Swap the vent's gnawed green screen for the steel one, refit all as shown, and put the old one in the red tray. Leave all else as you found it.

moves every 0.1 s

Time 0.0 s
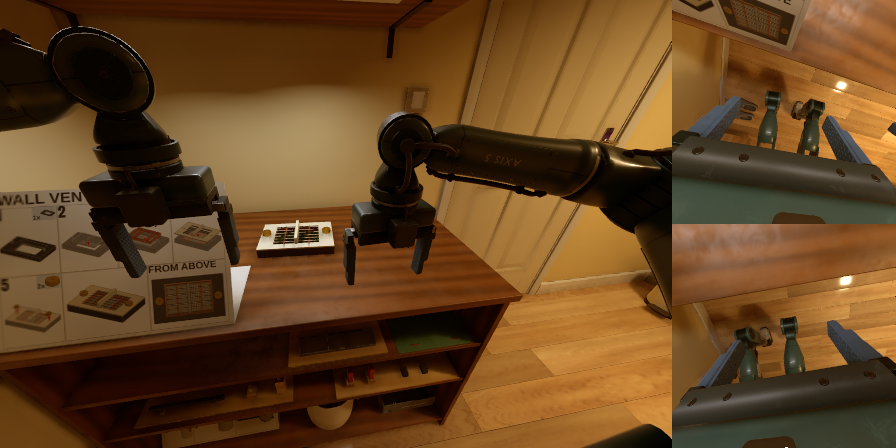C530 R521569323500600500598500522110e594526309 L451553311500600501598500521110e392511265 E488529

hold
B501499499
B503496495
B506492490
B509488485
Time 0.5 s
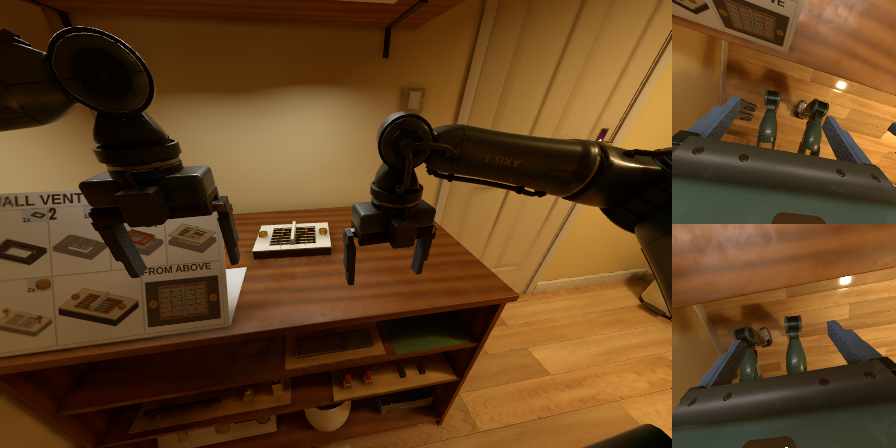C530 R521569323501600500598499522110e594526309 L451553311500600501598500521110e392511265 E488529

B512484480
B515481475
B518478471
B520474467
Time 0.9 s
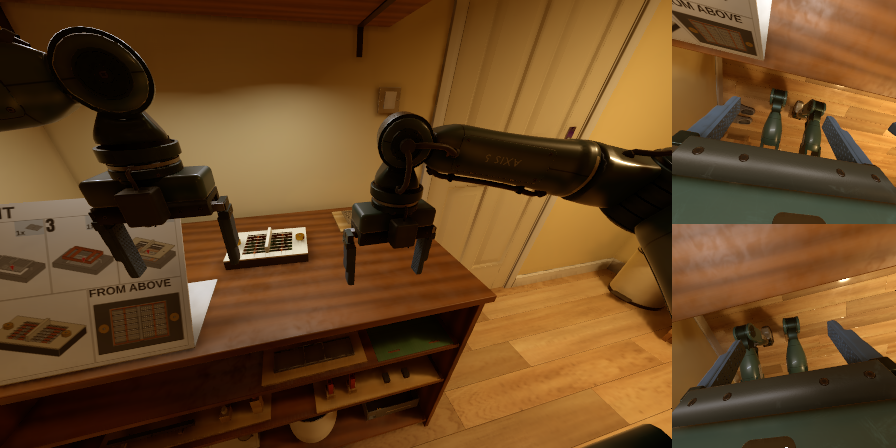C530 R521569323501600500598500522110e596526310 L451553311500600501598500521110e393511268 E488529

B522471464
B524468460
B526466457
B527464455
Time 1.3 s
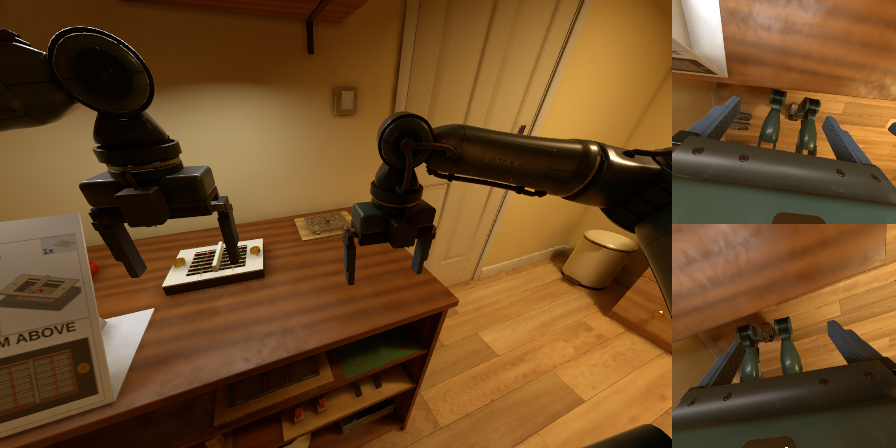C530 R521569323500600500598500522110e594526309 L451553311500600501598500521110e392511265 E488529

B528463453
B528461451
B529460450
B529460450
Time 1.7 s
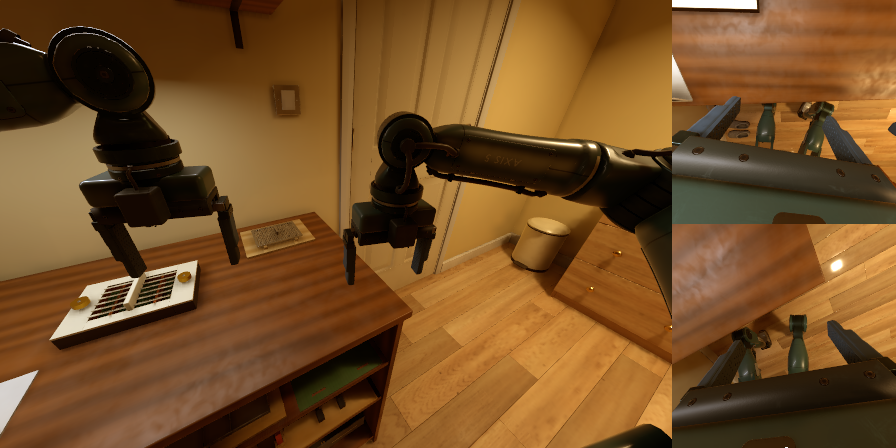C530 R521569323500600500598500522110e594526309 L451553311500600501598500521110e392511265 E488529

B530460449
B529461450
B529462451
B528463453
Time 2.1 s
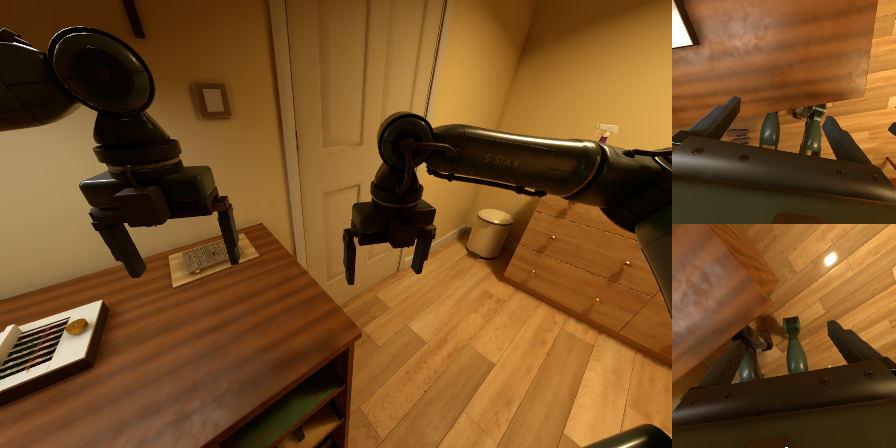C530 R521569323500600500598500522110e594526309 L451553311500600500598500521110e392511265 E488529

B527464455
B525466458
B523469461
B522472464
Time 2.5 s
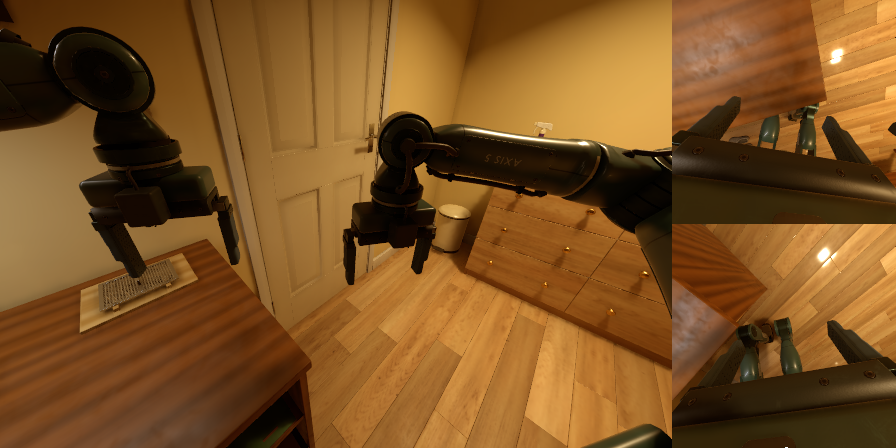C530 R521569323500600500598500522110e594526309 L451553311500600500598500521110e391511265 E488529

B520474467
B517477471
B514481476
B512485481
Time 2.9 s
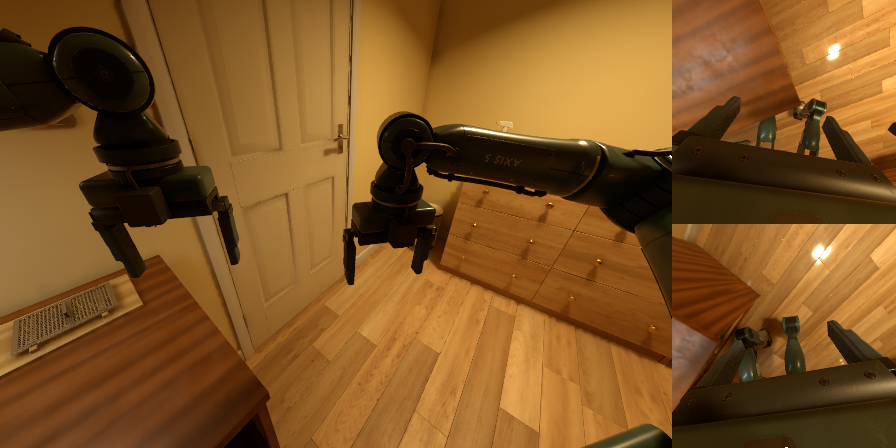C530 R521569323500600500598500522110e594526309 L451553311500600500598500521110e391511265 E488529

B509489486
B506493490
hold
hold
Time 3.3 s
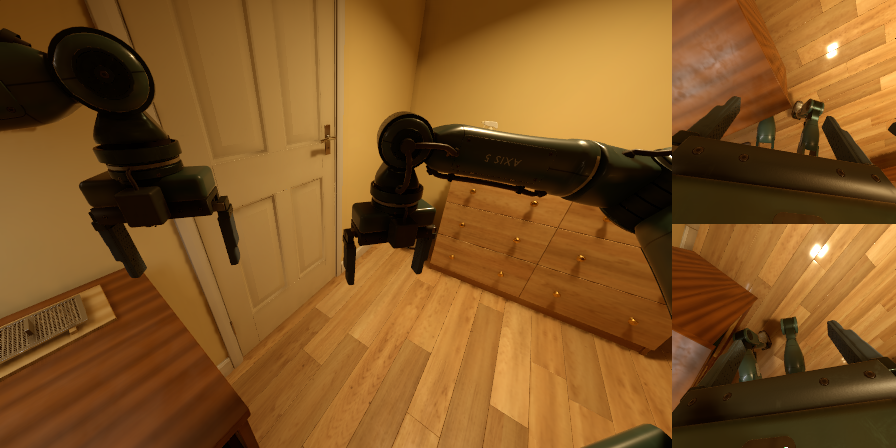C530 R521569323500600500598500522110e594526309 L451553311500600500598500521110e391511265 E488529

hold
hold
hold
E504500
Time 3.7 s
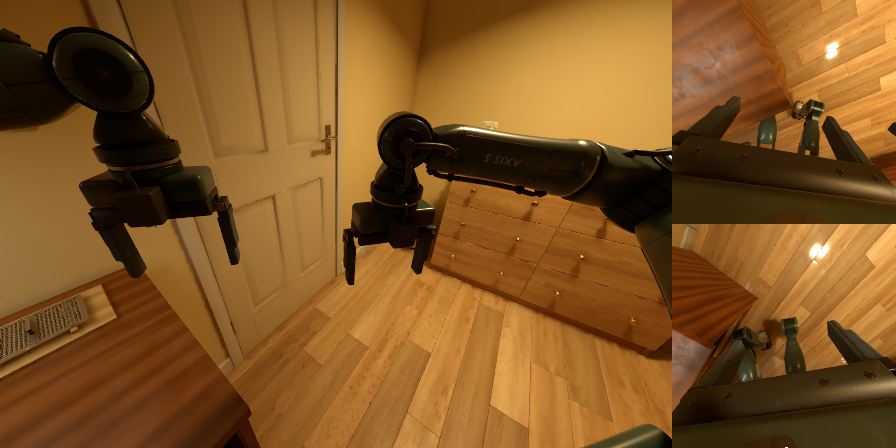C530 R521569323500600500598500522110e594526309 L451553311500600501598500521110e392511265 E488529

E521502
E551504
E585507
E614509
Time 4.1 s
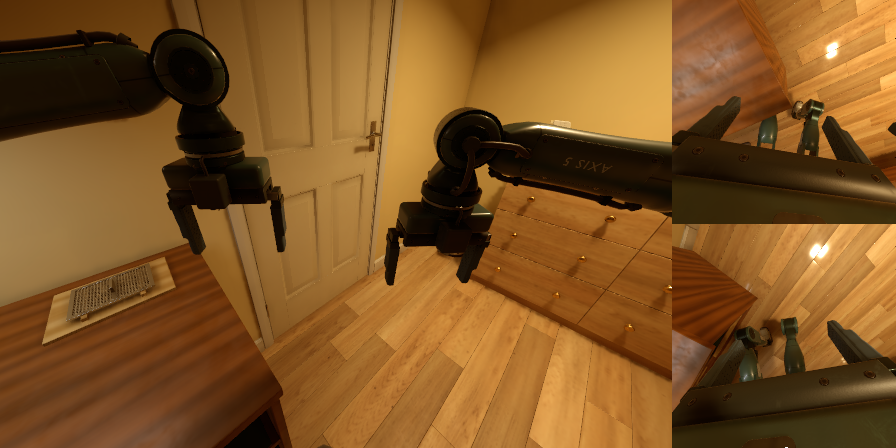C531 R542568316500600500600500499110e611526285 L472552320500600501600500498110e403511290 E501531

E633511
E638511
E630511
E607509
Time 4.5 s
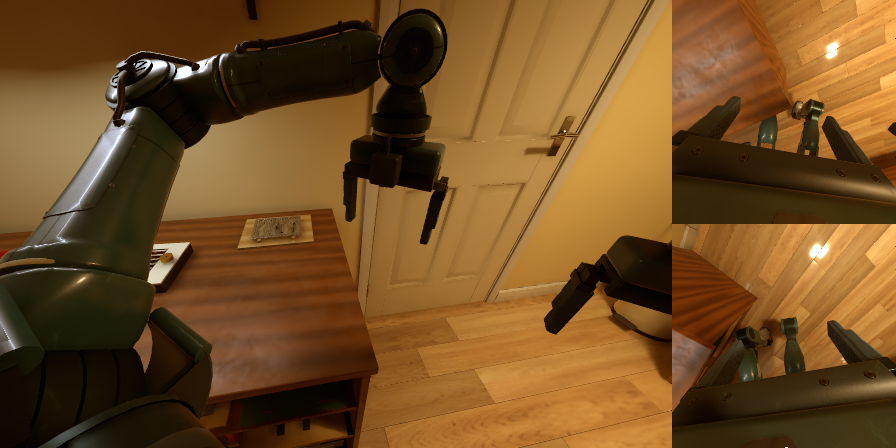C534 R584567279500600499583500444110e624524217 L527551321500600500583500444110e453510333 E534533

E573506
hold
hold
hold
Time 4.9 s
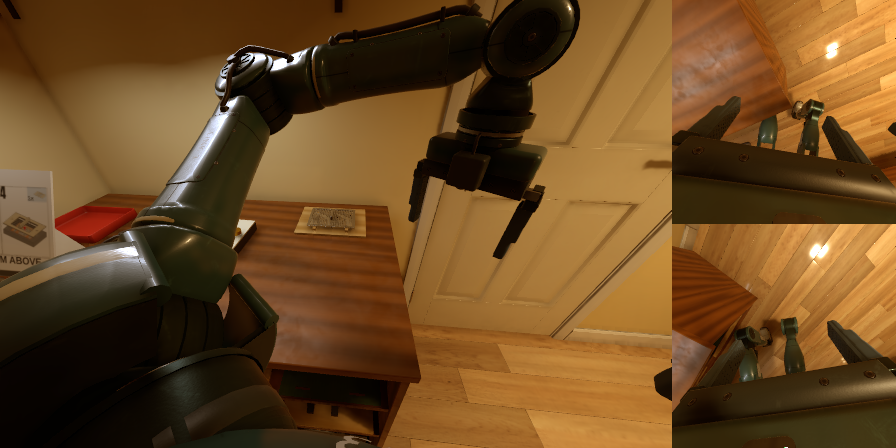C535 R592567263500600499571500430110e620524194 L544551315501600500571500429110e473510340 E545534

hold
hold
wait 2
L489502506500506500460
L477505512500513501460
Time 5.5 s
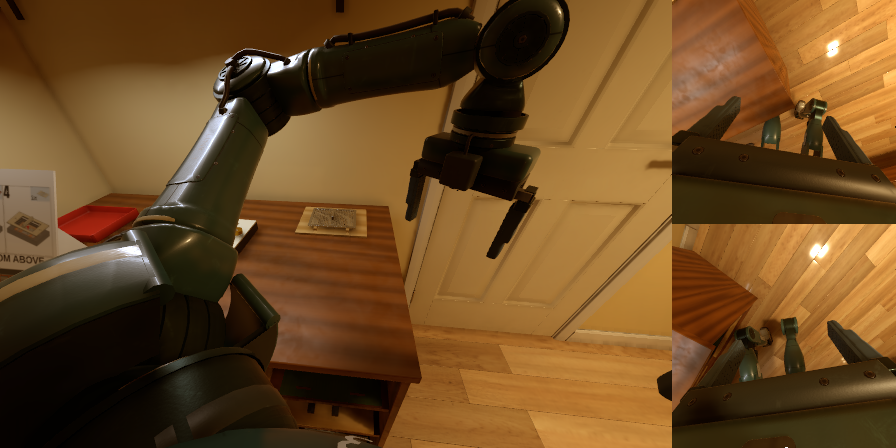C535 R592567263500600499571500430110e620524194 L541552317500600500566500425106e472510341 E545534

L466508519499519500460
L460510523499523500460
L456510525500525500460
L455510524500525500460e453521501
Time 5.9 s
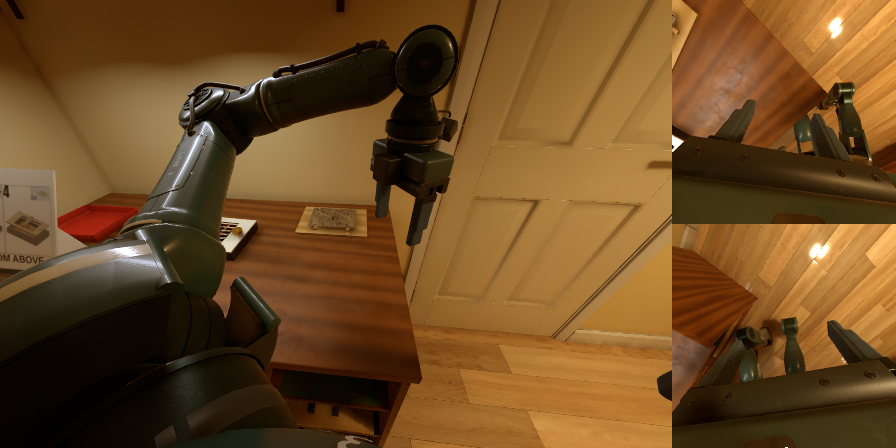C535 R592567262500600499571500430110e620524193 L523556326501600500536499407070e455519345 E545534

L455510524500526501462e453520497
L456510524500526501500
L456511524500526500500
L455510525500525500500
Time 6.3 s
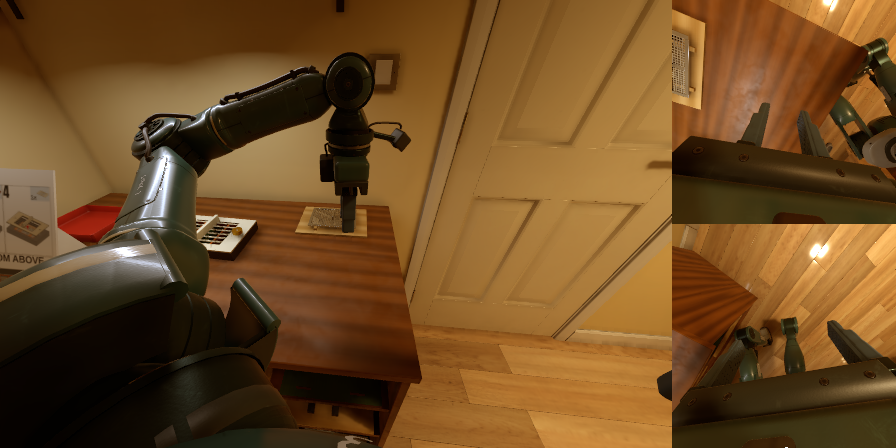C535 R592567262500600499571500430110e620524193 L504560337501600499499499400036e435529342 E545534

L455510525500525501500
L456510524500526501500
L456510524500526500500
L456510525501526500500
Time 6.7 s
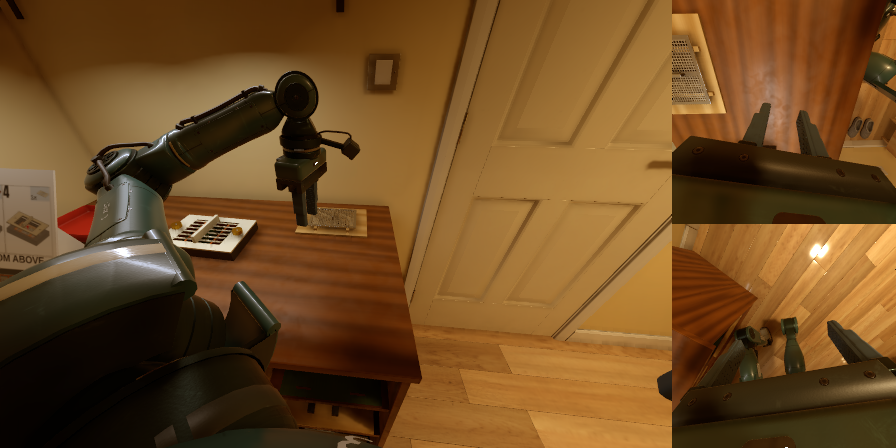C535 R592567263500600499571500430110e620524193 L487564347501600499466499406036e418539335 E545534

L456511525501526500500
L456510525500526500500
L456510525500526501500
L456510525500526501500
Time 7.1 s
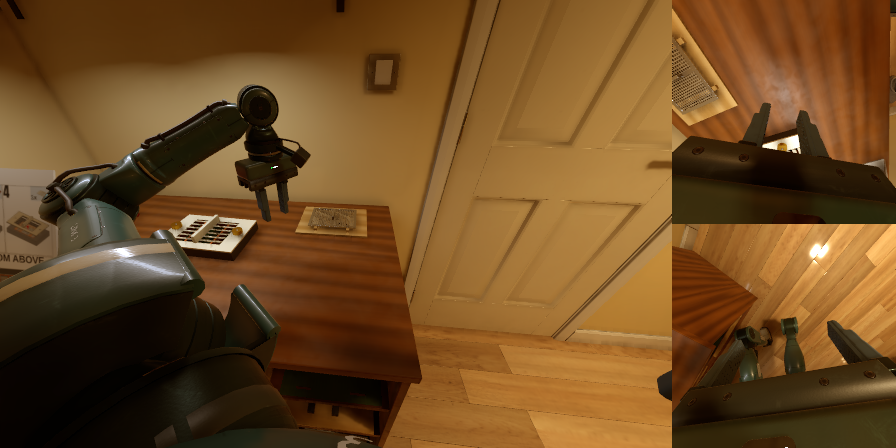C535 R592567262500600499571500430110e620524193 L465569359500600499429500429036e407546325 E545534

L456510525500526500500
L456510525501526500500
L456510525501526500500
L456510525500525500500e490499487
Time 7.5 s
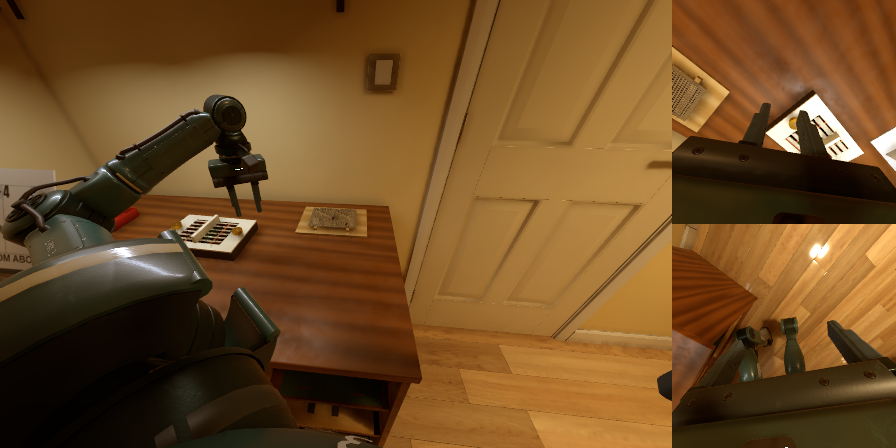C535 R592567263500600499571500430110e620524193 L446574369500600499408500461036e401549318 E545534

L456510525500525500500e491492489
L458509524501525500500
L467507520501520500500
L476505515501514500500
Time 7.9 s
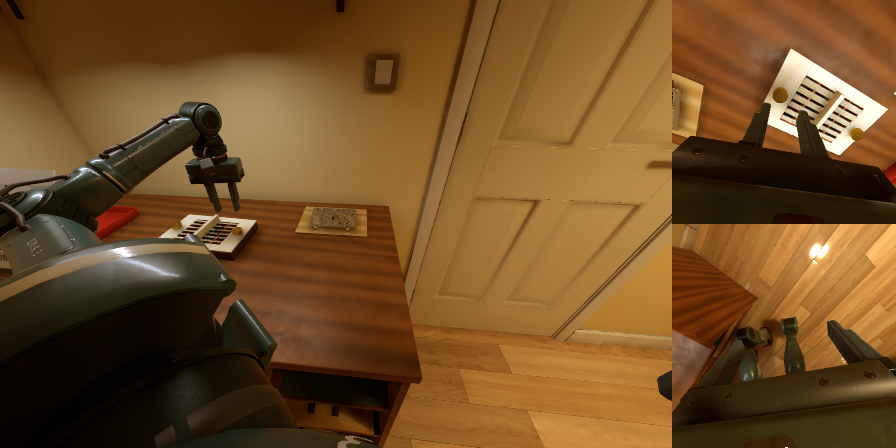C535 R592567262500600499571500430110e620524193 L431577378500600499401500489036e399547314 E545534

L488503508501508500500
L497501503
hold
hold
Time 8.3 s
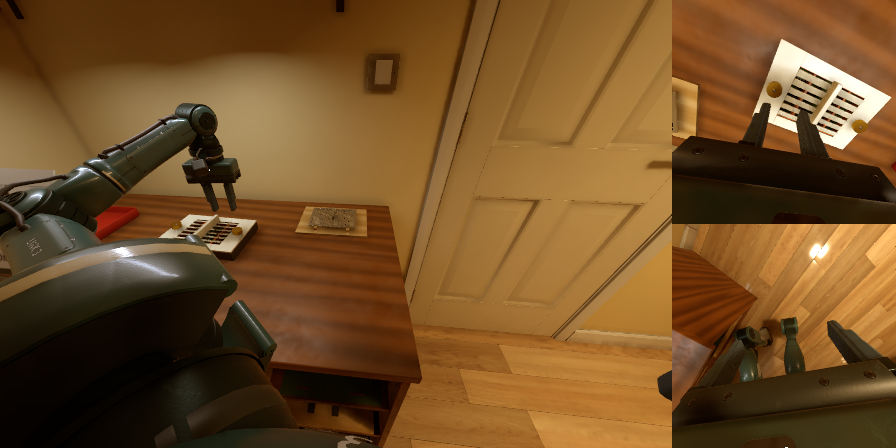C535 R592567263500600499571500430110e620524193 L428578380500600500400500496036e399546314 E545534

L505512499500504501500
L510524497500508500500
L511531497500509500500
L510530497500508500500
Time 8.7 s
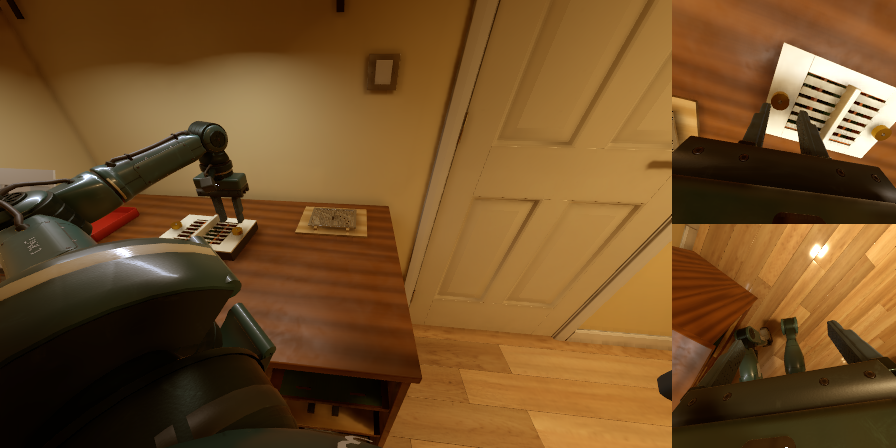C535 R592567263500600499571500430110e620524193 L431586379500600500400500505036e398546313 E545534

L507525498500506500500
L503518499500502499486
L500510500
hold
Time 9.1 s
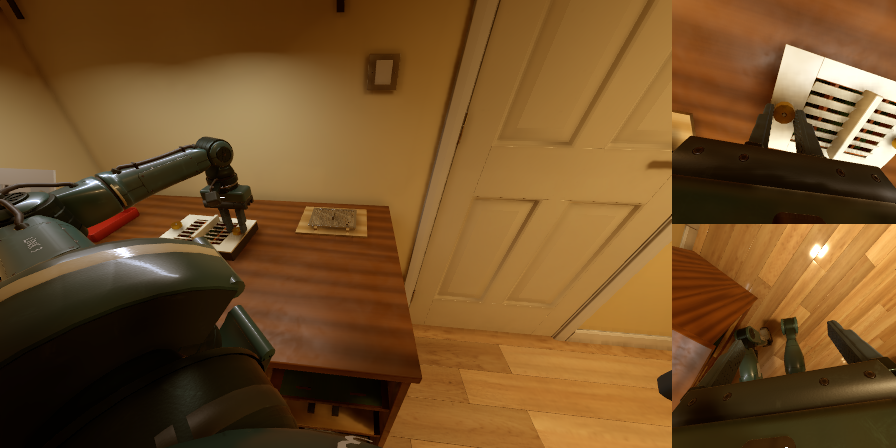C535 R592567263500600499571500430110e620524193 L433594379500600500401500510028e397546312 E545534

hold
L501501500500496500500
L501501500500475501493
L501501500500453501504e501503500
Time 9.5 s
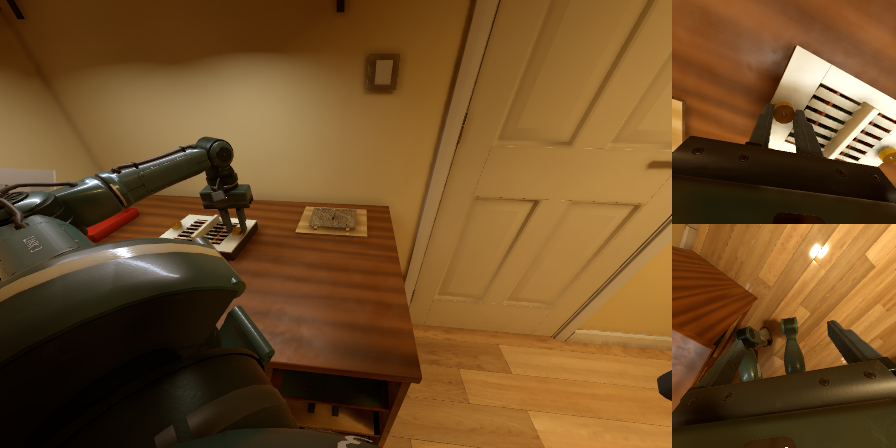C535 R592567263500600499571500430110e620524193 L433594379500600500401500485027e397546312 E545534

L501501500500442500500
L501501500500440500500
L501501500500439500500
L502501500501439501500e500501499
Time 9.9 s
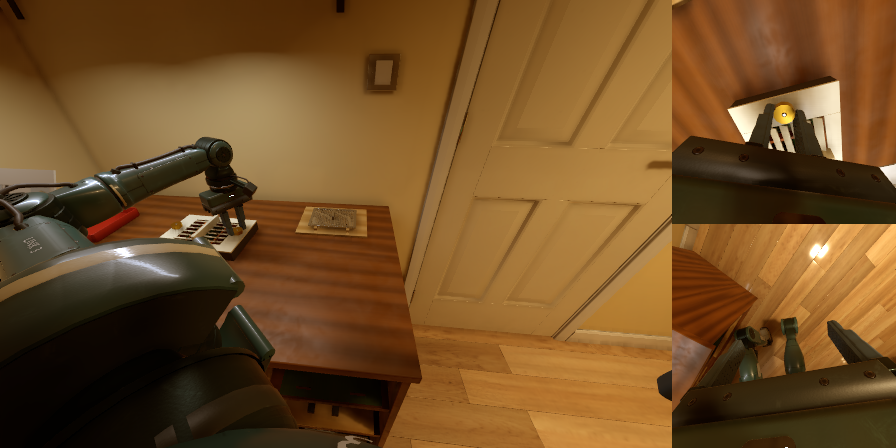C535 R592567263500600499571500430110e620524194 L432594379500600500449500414027e397546312 E545534

L502501500501439501500
L502501500500440500500
L502501501500440499500e501501501
L502501501500439500500
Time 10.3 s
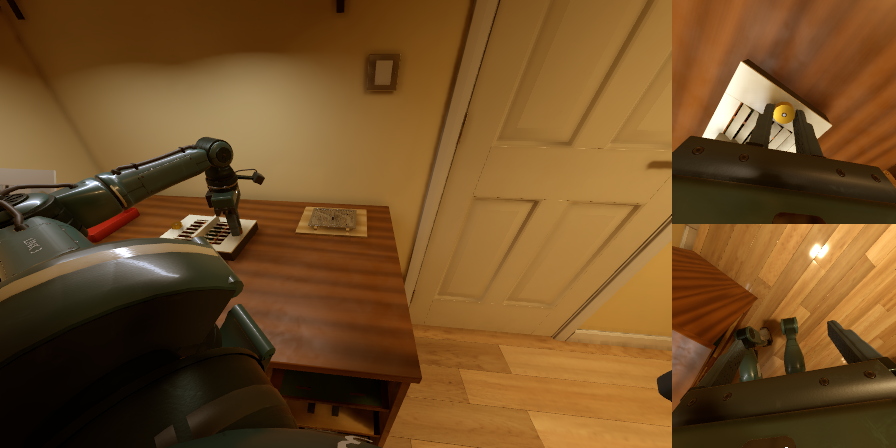C535 R592567263500600499571500430110e620524194 L432594378500600500524500403027e397547312 E545534

L502501501501439500500
L502501501501440500500e500502499
L502501502501440500500
L502500502501439500500
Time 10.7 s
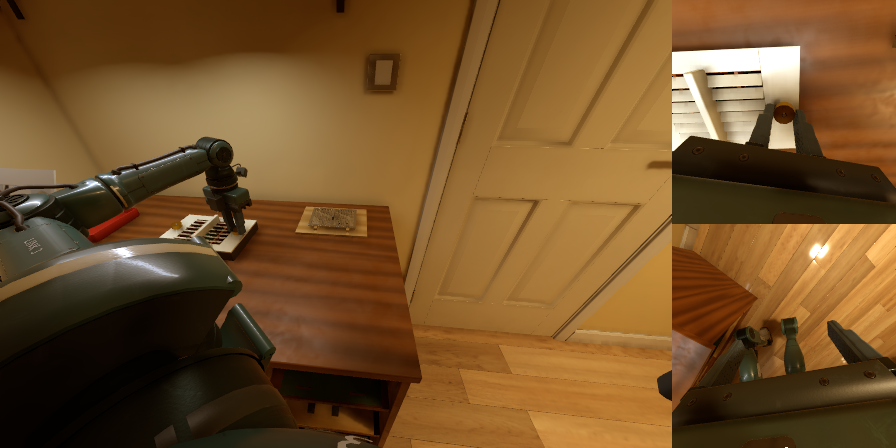C535 R592567263500600500571500430110e620524194 L432594378500600500595500469027e397547312 E545534

L501500502501439500500e501501501
L501500502501439500500
L501500502501439501500
L501500502501440501500e501501501
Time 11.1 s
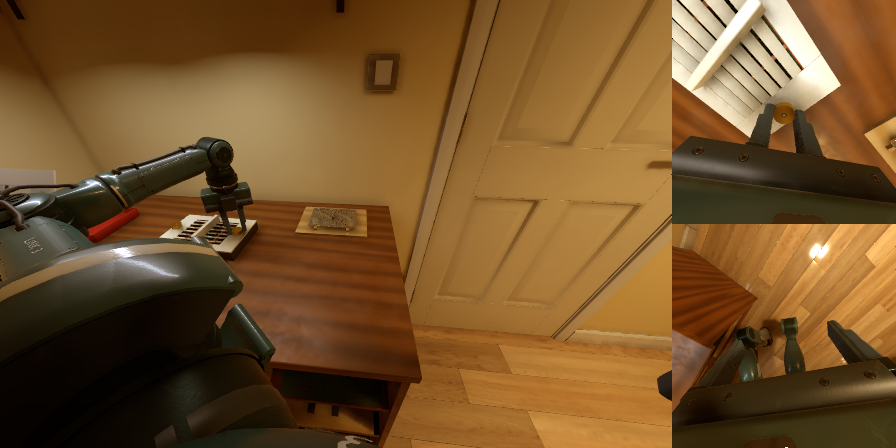C535 R592567263500600500571500430110e620524194 L433594378500600499589500545027e397547312 E545534

L501500502501440501500
L501500502501439500500
L501500501501439500500e500502499
L500500501501439501500
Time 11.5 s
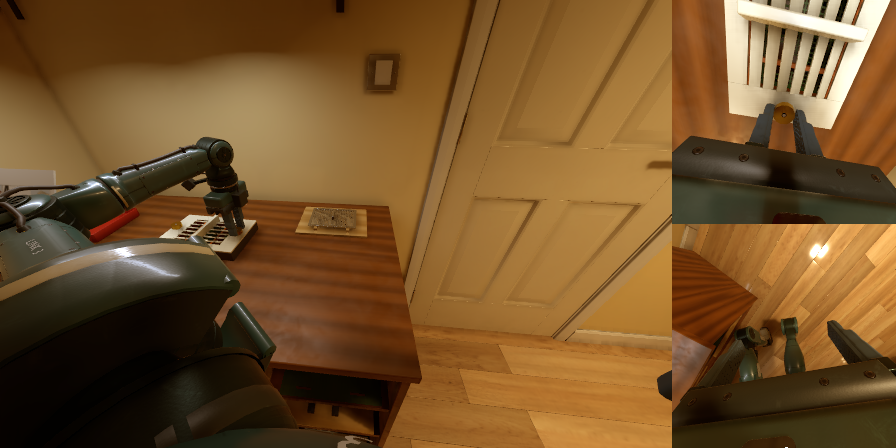C535 R592567263500600499571500430110e620524193 L433594378500600500509500600027e397547312 E545534

L500500501501439501500
L500500501501444501500
L501500501501465500500
L501500501501487500500
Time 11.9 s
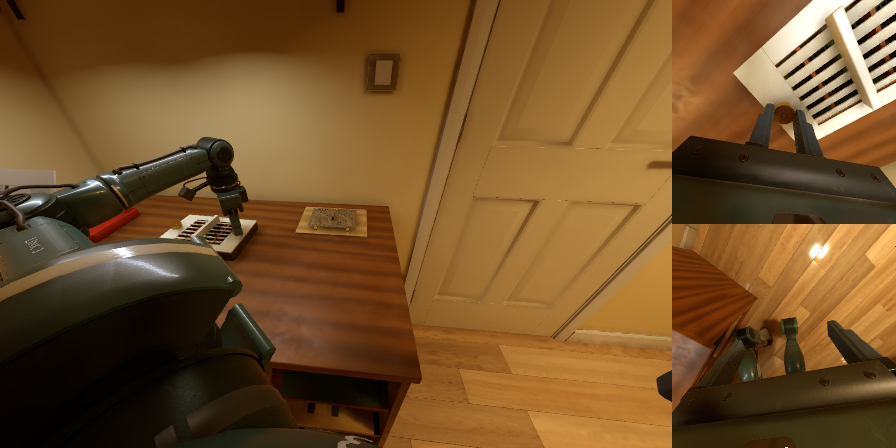C535 R592567263500600499571500430110e620524193 L433594378500600500447500585027e397547312 E545534

hold
hold
L500500501500525500510e501503501
L500500501500550499508
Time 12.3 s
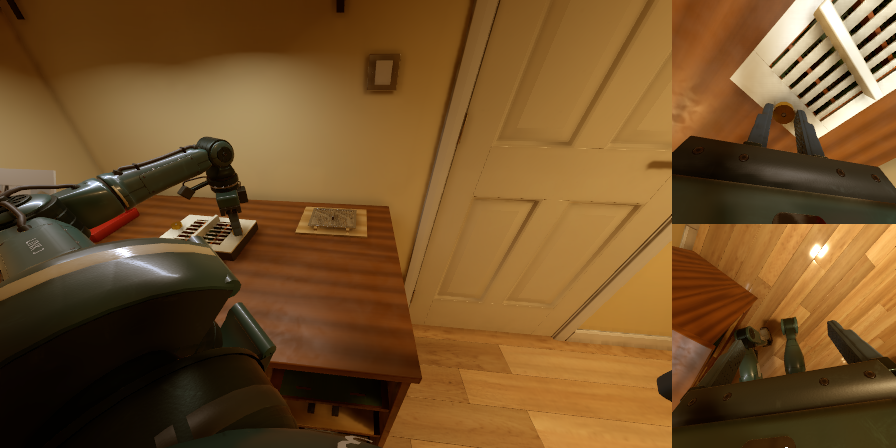C535 R592567263500600499571500430110e620524193 L433594379500600500458500591029e398547312 E545534

L500500500500560499500
L500500499500561499500
L500500500500560500500e500502499
L500500501500560500500
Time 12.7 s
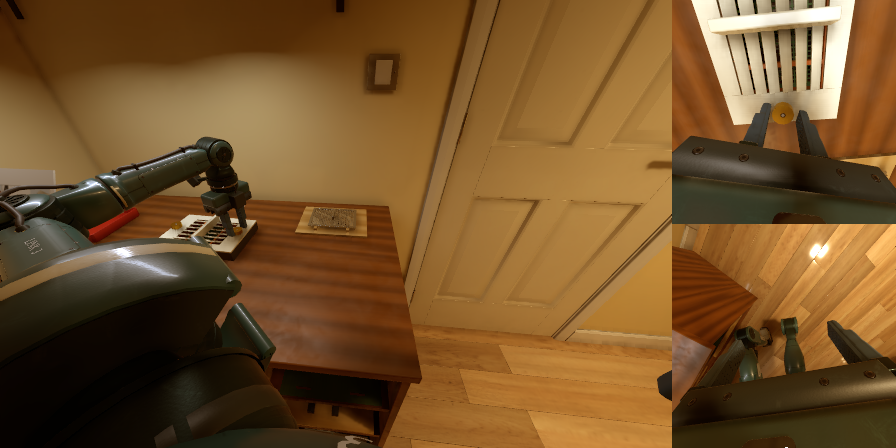C535 R592567262500600499571500430110e620524193 L433594379500600501555500584035e397547312 E545534

L500500500499560500500
L500500499499560500500
L500500500499560499500e500501499
L500500500500560499500
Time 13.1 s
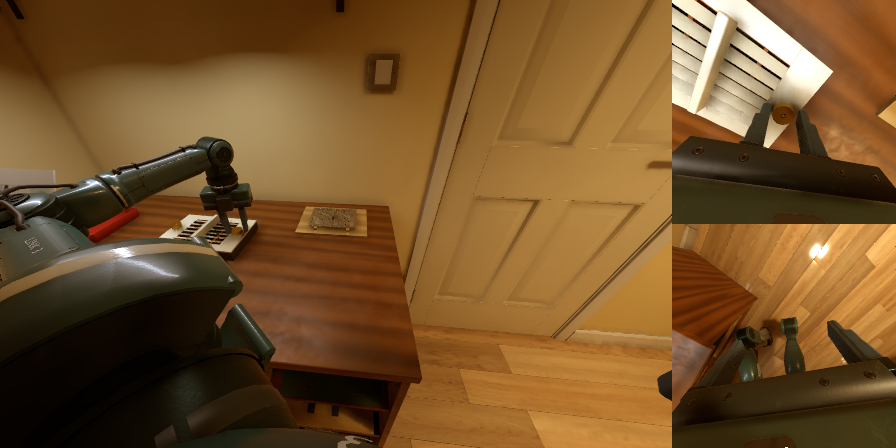C535 R592567263500600499571500430110e620524193 L433594379500600500600500510035e397547312 E545534

L500501500500560500500
L500501500500560500500e501500501
L500500501499560499500
L500500500499560500500
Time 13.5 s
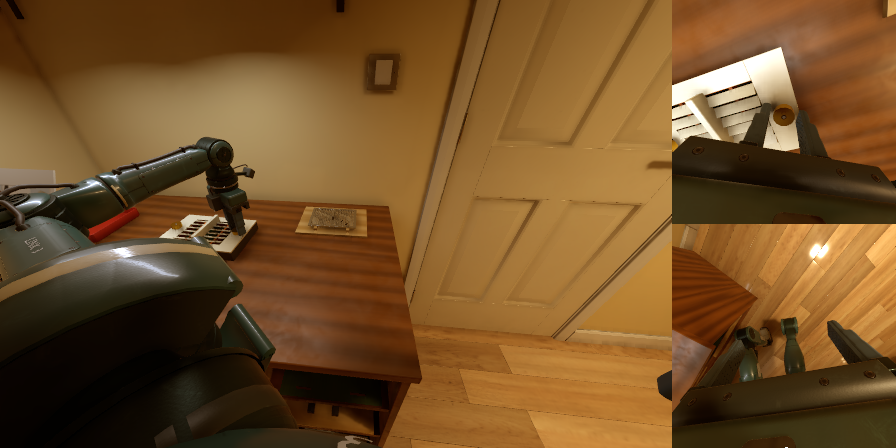C535 R592567263500600499571500430110e620524193 L433595379500600500570500428035e397547312 E545534

L500500500500560500500e500501499
L500500500500560499500
L500500500500560499500
L500500500500560500500e500501499
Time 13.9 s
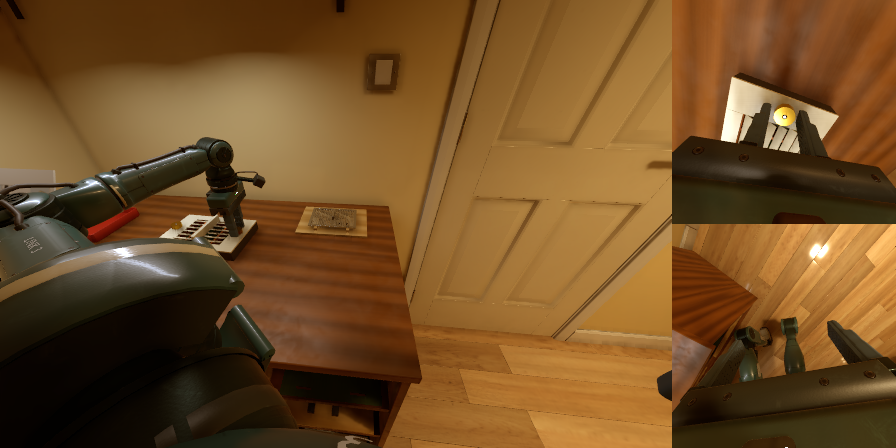C535 R592567262500600499571500430110e620524193 L433595379500600500487500401035e397546312 E545534

L500500500500560500500
L500500500499560500500
L500500500499560500500e500501499
L500500500500560499500
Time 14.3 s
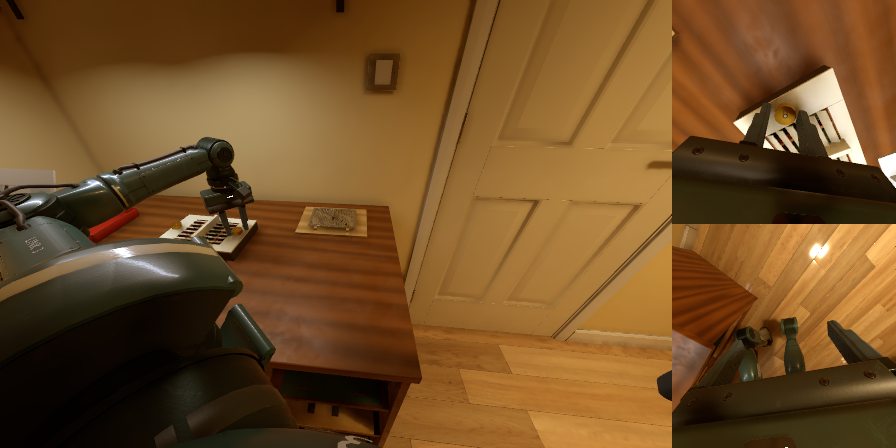C535 R592567262500600499571500430110e620524193 L433594379500600500415500448035e397547312 E545534

L500500500500560499500
L500500500500552500487
L500500500500510500500
L500500500500466500500e501503500
